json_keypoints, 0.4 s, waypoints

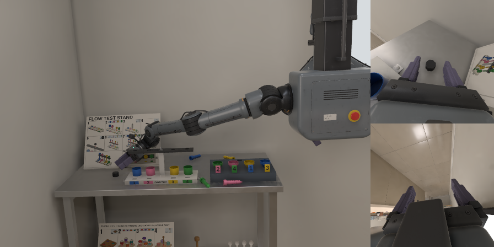R 214 -22 145, -11 -57 -81, 98 -18 0, 94. L 280 945 55, -36 79 -50, 91 42 0, 58. Camera -1440 618 606, 98 -1 -20, -2 -100 -5
{"right": {"points": [227.0, 46.3, 242.4, 157.8, -11.7, 145.0, 269.8, -32.8, 144.6]}, "left": {"points": [324.1, 850.7, 115.4, 316.0, 961.5, 55.5, 244.9, 928.5, 55.4]}}

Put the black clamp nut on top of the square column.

{"right": {"points": [227.0, 46.3, 242.4, 157.8, -11.8, 144.9, 269.9, -32.7, 144.6]}, "left": {"points": [314.1, 871.0, 79.7, 306.0, 981.8, 19.7, 234.9, 948.9, 19.7]}}
